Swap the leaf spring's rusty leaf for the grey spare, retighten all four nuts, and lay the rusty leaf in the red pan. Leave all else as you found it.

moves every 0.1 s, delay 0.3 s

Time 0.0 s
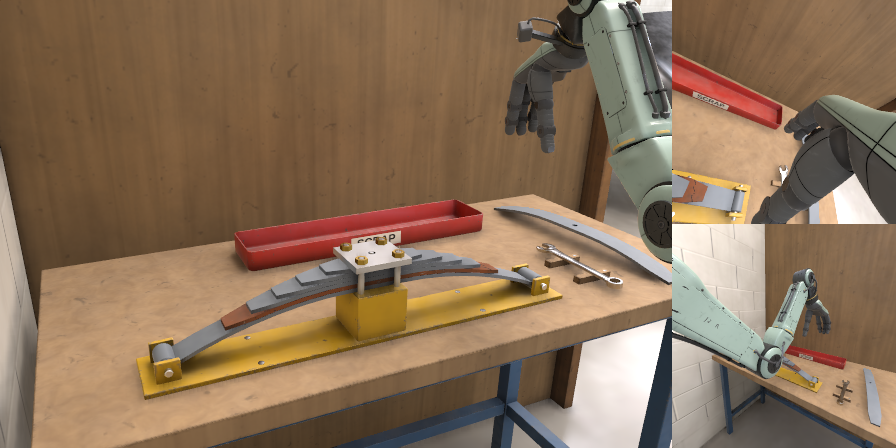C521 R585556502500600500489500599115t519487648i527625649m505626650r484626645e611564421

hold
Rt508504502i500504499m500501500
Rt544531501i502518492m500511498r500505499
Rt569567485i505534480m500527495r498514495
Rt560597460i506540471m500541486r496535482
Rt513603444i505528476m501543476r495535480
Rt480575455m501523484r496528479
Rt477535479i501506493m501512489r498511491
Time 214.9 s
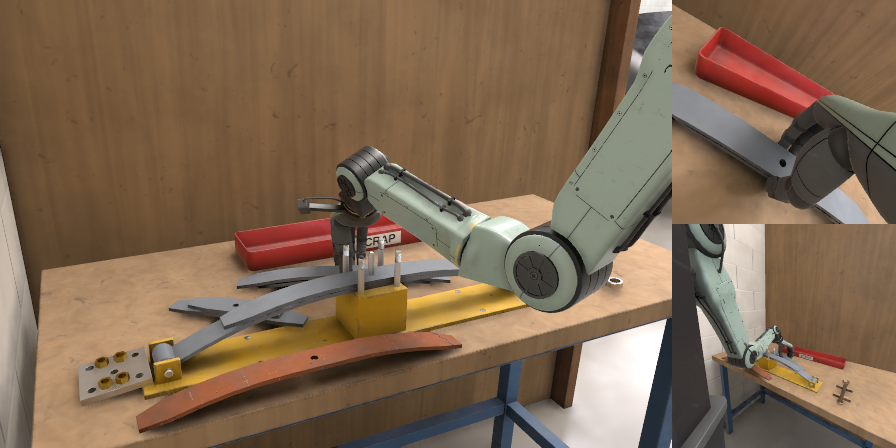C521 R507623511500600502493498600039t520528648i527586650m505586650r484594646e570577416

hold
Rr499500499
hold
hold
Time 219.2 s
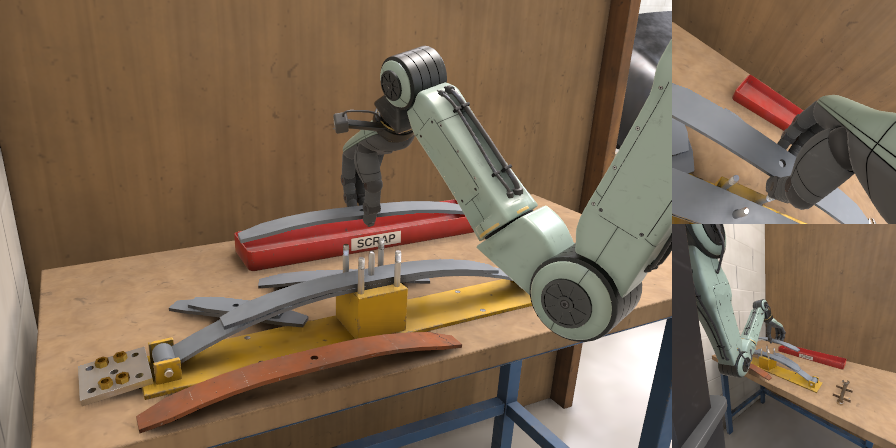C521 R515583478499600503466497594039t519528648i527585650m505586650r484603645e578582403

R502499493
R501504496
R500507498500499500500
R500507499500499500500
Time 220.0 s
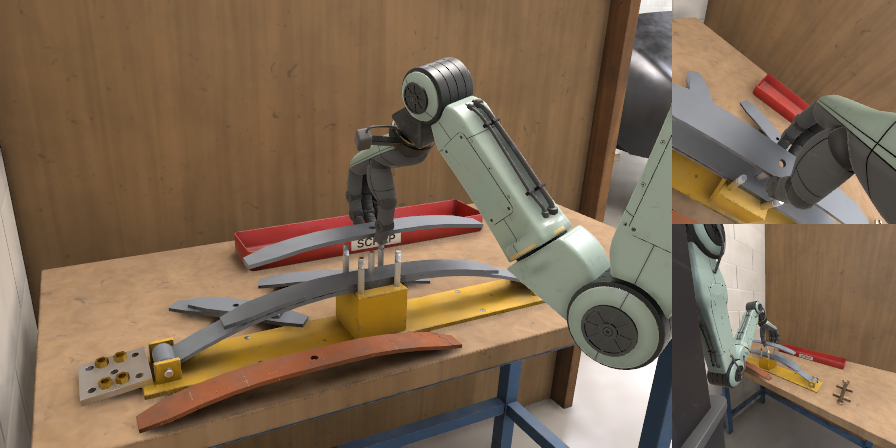C521 R517586469499600502459497591039t519528648i527585650m505586650r484603645e584584397

R501503499
hold
hold
hold
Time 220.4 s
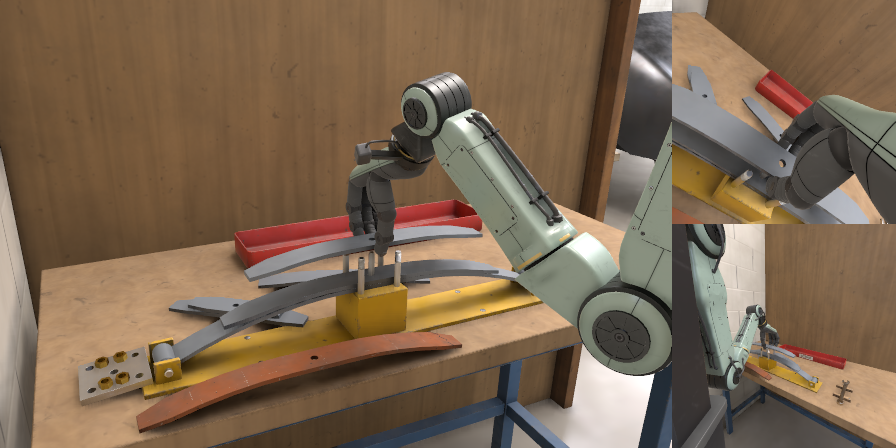C521 R517591469499600502459498591039t519528648i527586650m505586650r484603645e586584395

hold
hold
hold
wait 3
R500499500
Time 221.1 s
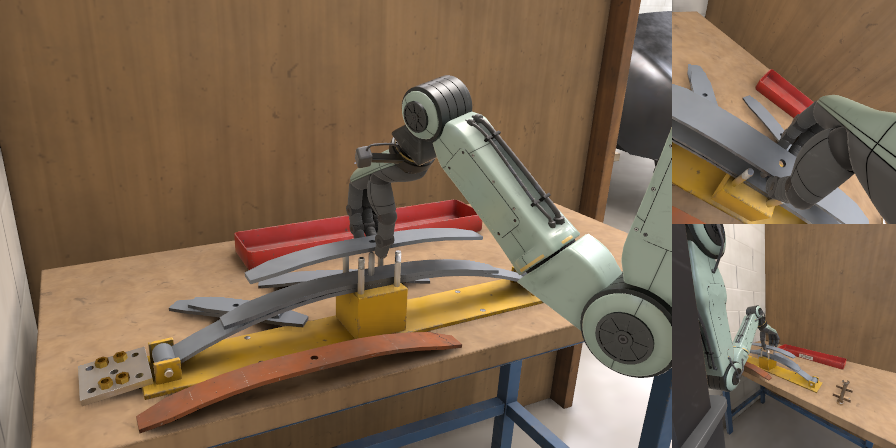C521 R517591469499600502460497591039t519528648i527586650m505586650r484603645e586584395

R500501500500501501500
R501502499
R501501499500500500500
R500502499
R500502499
R501502500
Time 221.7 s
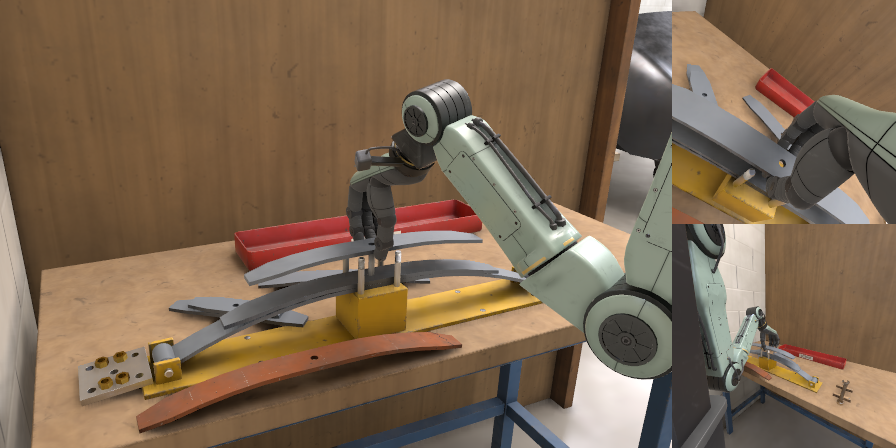C521 R517593469498600502460497592039t519528648i527586650m505586650r484603645e587584394

R501502500
R501502499
R500502499
R500502500
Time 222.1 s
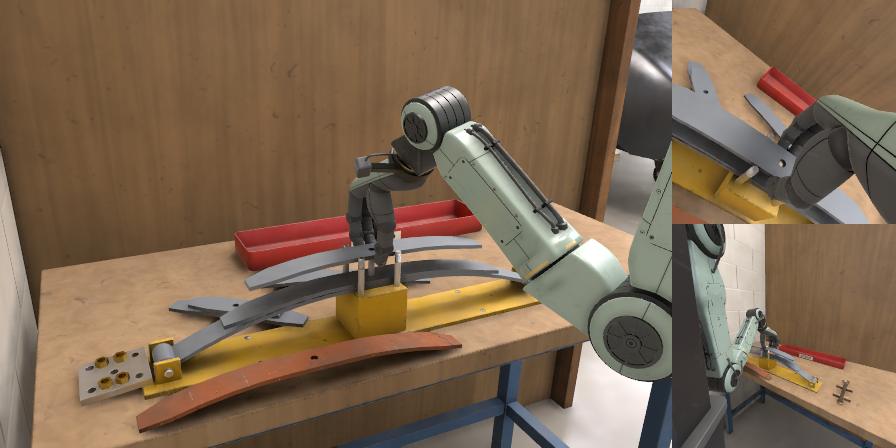C521 R517595469498600502460497592039t519528648i527586650m505586650r484603645e588585393

R500502500
R501501499
R501501499
R500502500
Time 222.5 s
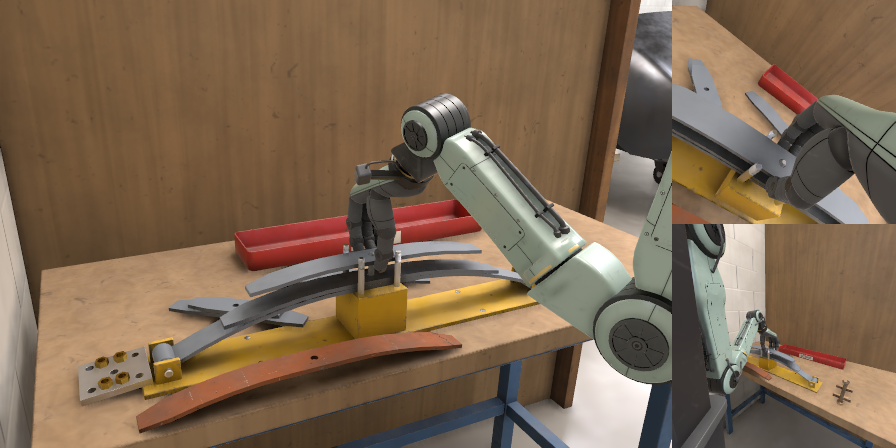C521 R517597469498600502460497592039t519528648i527586650m505586650r484603645e589585392

R500502500
R501502499
R501502499
R500502499
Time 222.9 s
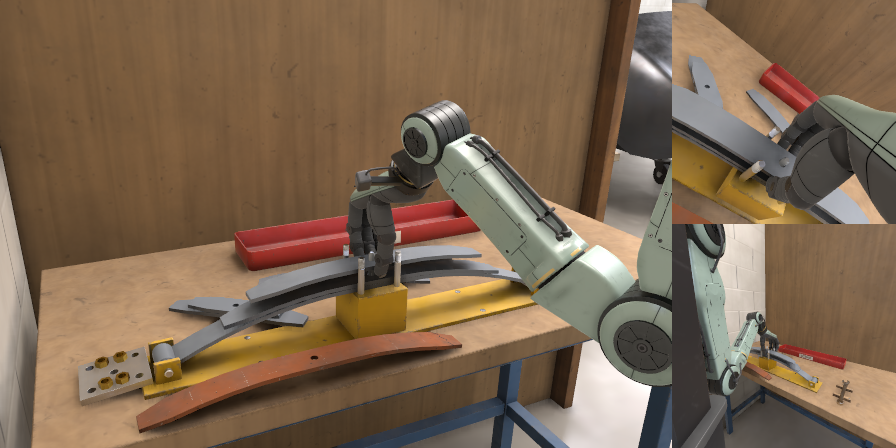C521 R517599469498600502460497592039t519528648i527586650m505586650r484603645e590585391

R500502500
R500502500
R501501500
R501501499
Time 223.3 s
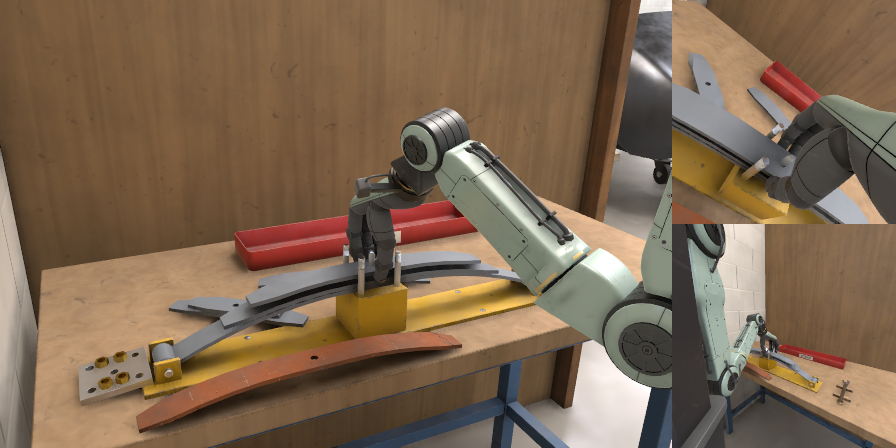C521 R517602469498600502460497592039t519528648i527586650m505586650r484603645e591585390

R501501499
hold
hold
R500502500t501515497i500490498m500494499
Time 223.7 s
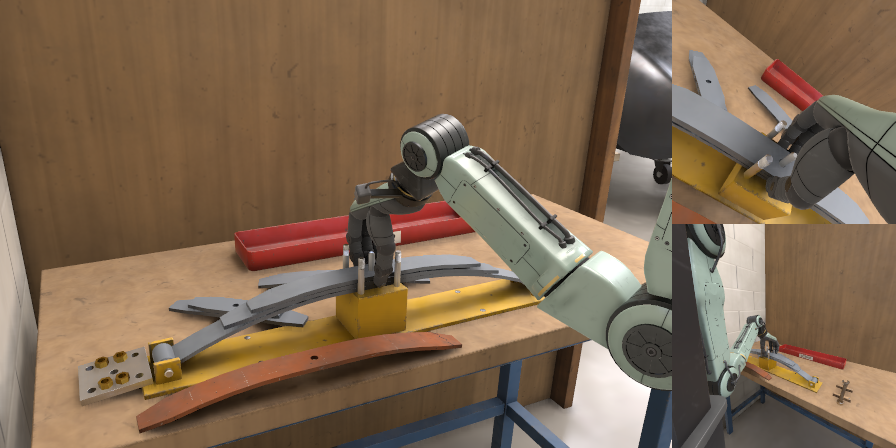C521 R517603469498600502460497592039t519528648i527586650m505586650r484603645e591585390

Rt500501500i500499500m500499500
Rt500499500i500501500m500501500r500501500
Ri500501500
Ri500501500m500501500r500502500
Rt500500499i500501500m500501500r500502500
